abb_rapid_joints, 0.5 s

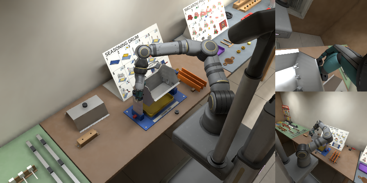R joints -138 -67 -83 99 -33 77 -67, 378 199 184, 0 0 -100, -55 84 0, 17, tips 13 18 104, 13 60 105, 6 36 62. Torso joints 519. Base. Camera -241 804 1116, 50 -48 -72, -69 -72 -1
MoveAbsJ [-138.4,-67.4,-83.3,99.1,-33.0,76.7,-67.2], vmax, fine, tool0;
g_MoveTo 17.4;
Set_thumb [12.8,18.4,104.1];
Set_index [12.8,60.3,105.3];
Set_middle [5.7,36.5,62.0];
Set_torso [519.4];
Set_base [0.0,0.0,0.0];

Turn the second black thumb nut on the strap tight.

MoveAbsJ [-163.6,-66.2,-93.2,76.1,-33.3,111.4,-116.4], vmax, fine, tool0;
g_MoveTo 17.6;
Set_thumb [13.0,18.9,104.4];
Set_index [13.1,60.3,105.3];
Set_middle [5.6,36.5,61.8];
Set_base [0.0,-0.1,0.0];
